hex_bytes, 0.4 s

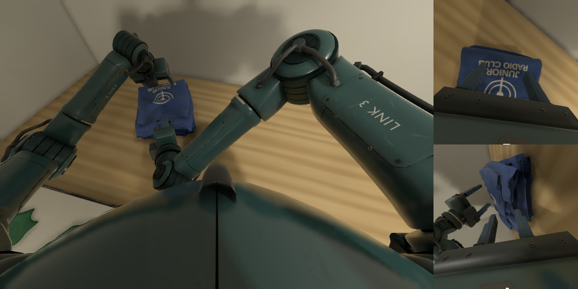R -150 381 323, -30 34 89, 7 94 -33, 36. L -208 360 534, -2 82 57, 99 -8 14, 75. Base. Head 0 54. Camera 483, 0 81 58, 100 0 0

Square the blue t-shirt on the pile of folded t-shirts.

7A580790D8127FA7F1AD47E97F885580080080051C800800800800800
